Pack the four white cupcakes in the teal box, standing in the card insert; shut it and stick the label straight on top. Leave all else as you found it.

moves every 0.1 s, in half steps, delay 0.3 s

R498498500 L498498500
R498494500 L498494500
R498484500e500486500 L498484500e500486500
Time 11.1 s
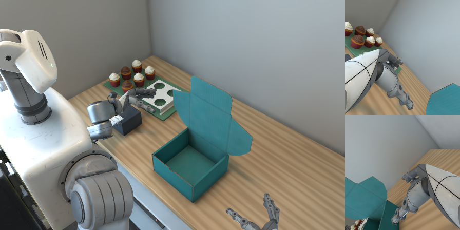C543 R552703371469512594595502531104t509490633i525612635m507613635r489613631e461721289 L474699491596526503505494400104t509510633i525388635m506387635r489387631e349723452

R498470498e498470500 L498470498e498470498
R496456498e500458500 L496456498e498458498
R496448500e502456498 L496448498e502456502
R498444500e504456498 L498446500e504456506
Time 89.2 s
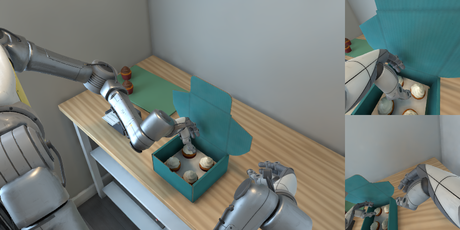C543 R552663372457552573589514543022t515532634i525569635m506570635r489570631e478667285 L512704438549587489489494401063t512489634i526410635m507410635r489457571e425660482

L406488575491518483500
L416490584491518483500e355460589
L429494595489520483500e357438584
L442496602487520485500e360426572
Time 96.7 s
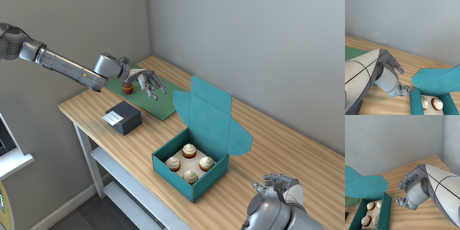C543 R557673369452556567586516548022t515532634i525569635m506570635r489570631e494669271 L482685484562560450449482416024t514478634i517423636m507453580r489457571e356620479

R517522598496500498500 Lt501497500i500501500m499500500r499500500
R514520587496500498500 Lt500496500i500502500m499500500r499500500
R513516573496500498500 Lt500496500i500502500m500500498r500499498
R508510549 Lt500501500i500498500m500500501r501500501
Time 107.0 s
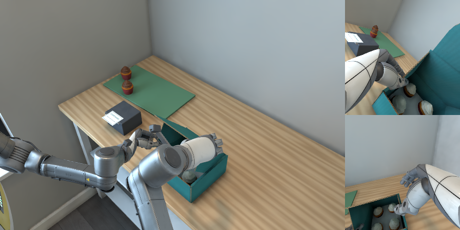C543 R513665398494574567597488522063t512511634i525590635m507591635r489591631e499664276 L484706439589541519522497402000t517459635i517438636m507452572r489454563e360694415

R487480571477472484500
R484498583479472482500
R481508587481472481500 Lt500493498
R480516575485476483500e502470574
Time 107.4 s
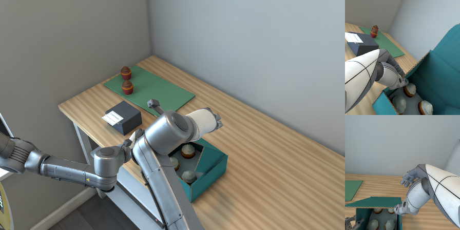C543 R512655408490587549587485546063t512511634i525590635m507591635r489591631e511648287 L484706439589541519522497402000t517459635i517438636m507452572r489454563e360694415

R482518559489480485500e500478558
R483518537493486489500
R487514517497490492500 Lt500494498
R494508504 Lt500494498
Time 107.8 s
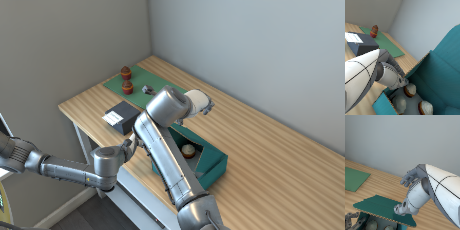C543 R509657424493594535575482564063t512511634i525590635m507591635r489591631e514640305 L484706439589541519522497402000t517459635i517438636m507452572r489454563e360694415

Lt500494498
R498500498 Lt500494498
R498498500500500500500 Lt500494498
R496498498 Lt500494498
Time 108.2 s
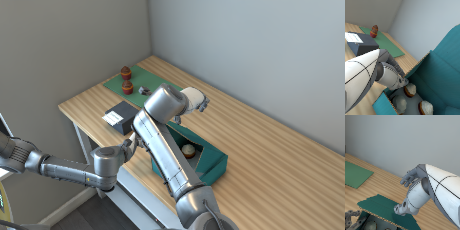C543 R507660428496595532570480569063t512511634i525590635m507591635r489591631e513638310 L484706439589541519522497402000t517459635i517438636m507452572r489454563e360694415

R493504491 Lt499494499
R487514485502500498500 Lt499494499
R482524479 Lt499494498
R478534476500500500500 Lt500493498
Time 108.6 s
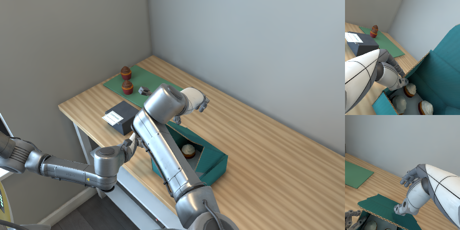C543 R506660428496595532570480569063t512511634i525590635m507591635r489591631e513638310 L484706439589541519522497402000t517458634i517438636m507452572r489454563e360694415

R481542481498500504500 Lt499493498
R485548487496500506500 Lt499494498
R492552493494500506500e492516495 Lt499494498
R498556498494500506500t499496500e492514499 Lt499494498
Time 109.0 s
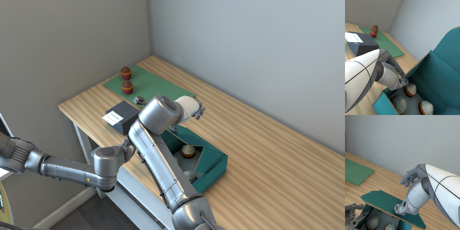C543 R503666424496595532570480569061t512513634i525590635m507591635r489591631e512643307 L484706439589541519522497402000t517459635i517438636m507452572r489454563e360694415

R504554502496500506500e490516503 Lt499494499
R506554506496500506500e488518505 Lt499494499
R511552511496500504500e489514511 Lt499494498
R515548515496500504500t500501500i500498500m500498500r500498500 Lt499493498
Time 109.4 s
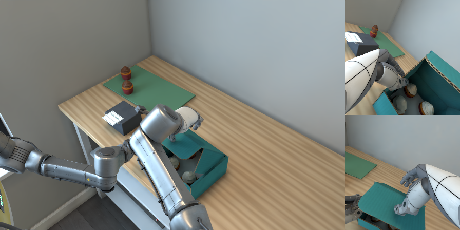C543 R502676423492596528570486570063t512511634i525590635m507591635r489591631e510647305 L484706439589541519522497402000t517458634i517438636m507452572r489454563e360694415

R517536515496502504500t500504500m500499500 Lt499494498
R515524513t500509500i500496500m500498500r500494500 Lt499494498
R510514507500500500500t500508500 Lt499495498i501508498r500500501
Rt500501500i500501500r500501500 Lt499496499i501507498m500500501r500501501
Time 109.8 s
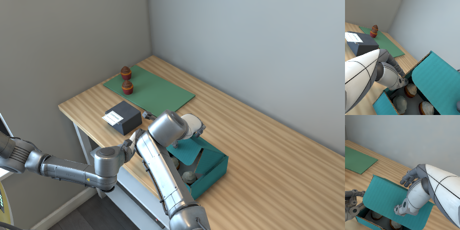C543 R504686425488596524571491570063t512511634i525589635m507590635r489590631e508649307 L484706439589541519522497402000t517459635i517438636m507452572r489454563e360694415

Ri500502500 Lt499496499r500501502
Rt500498500 Lt499496499m500500501
Lt499495499m500500501
Lt499495499
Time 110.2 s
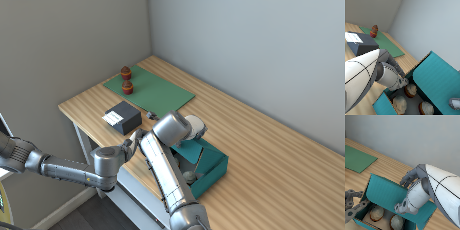C543 R506689427487596523571492570058t513514634i525588635m507589635r489588631e507649309 L484706439589541519522497402000t517458634i517438636m507453572r489455564e360694415

Lt499495499
Lt499497499i501505499
Rt500502501 Lt500499500i500501500
Lt500501500i500500499
Rt500503501 Li500500499
Rt501503500 Lt500501500i500499500
Rt501504500
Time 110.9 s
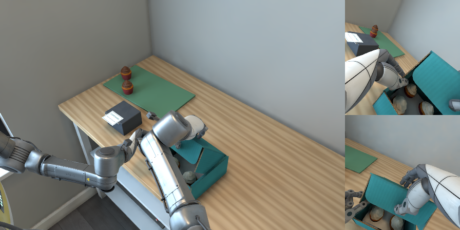C543 R506689427487596524571492570061t512511634i525589635m507589635r489589631e507650309 L484706439589541519522497402000t517460635i517437636m507453573r489455565e360694415

Lt499503500i499497500
Li499496500
Rt501504499
Lt500502500i500500499m500500502r500501503
R500498500500500500500 L496498498t500501499i500501499m500501504r500501504
L489496489t500504499i500498500m500501504r500501505
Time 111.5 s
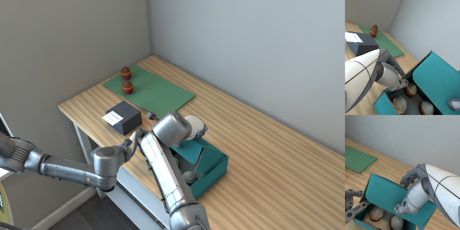C543 R506689427487596524571492570061t512512634i525589635m507589635r489589631e507650309 L484706439589541518521497402003t516463635i517434636m507452573r489455565e360694415

L479494482m500501504
L468488474m500500502
L460486473502500500500m500499502r500500501e471502492
L465490485504500502500
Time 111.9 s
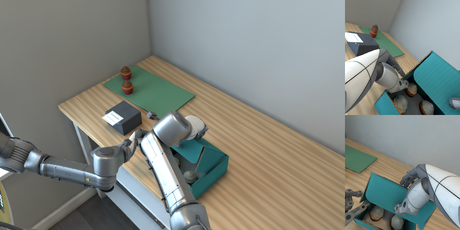C543 R506689427487596523571493570060t512513634i525589635m507589635r489589631e507649309 L483706438589541518521497402005t516465634i517433635m507453577r489457569e359694414

R498500498m499500500 L472494504506502506500
R496504498502500496500t500503501 L467498518511504515500
R492510493507500492500 L456498527517506519500
R487520487511500489500 L441500536520508524500e450478548
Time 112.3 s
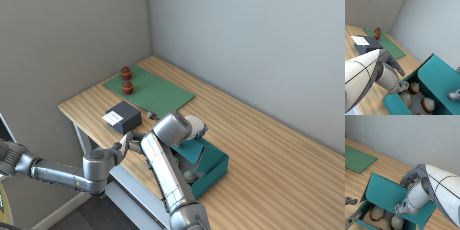C543 R506688427487596523571492570060t512513634i525589635m507589635r489589631e507649309 L476703434589542519522498402009t516467634i517431636m507453580r489457571e353695412

R481528483517500483500 L435504541524510526500e444470556
R477538480522500478500m500499500 L433508543528510528500e442466554
R478546478526500474500 L435510543530510526500e444464548
R478550478526500474500 L434514545530508526500e444462546
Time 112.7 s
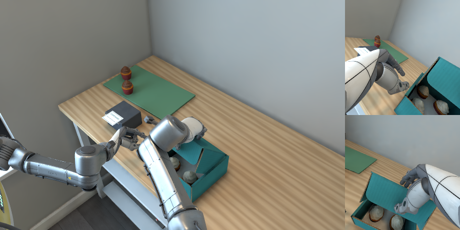C543 R505690426492596527570486570059t512514634i525589635m506589635r489590631e506653306 L467704439584551520517511402009t516467634i517431636m507453580r489457571e345692419

R479550480526500476500t500499500i500502500m500501500r500502500 L434516545530508524500e447460542
R483544485522500480500t499496500i500504500m501504500r500504500 L435516543530508522500e447456540
R485536485515500485500t499496499m501504500 L435516543530510522500
R485526485504500496500t500497499m500504500 L435516543533510520500
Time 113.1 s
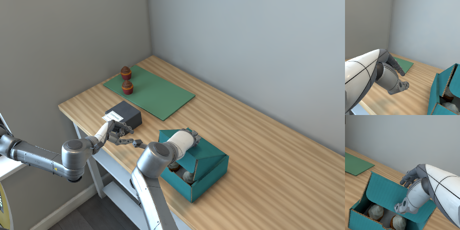C543 R502698422508590543566463565059t513514634i525589635m506589635r489590631e497667297 L453707449574562526505534406009t516467634i517431636m507453580r489457571e332684429

R485518483496502506500t500497499i500502500m500503500r500501500 L432518545535508519500
R485512483491502511500t499495500i500504500m500504500r500503500 L433518543535508517500e460454529
R485510483489500515500t499496500m500503499r500502500 L433518543535508515500e466454532
R487508485485500517500t500498500r500501500 L435518541537510513500
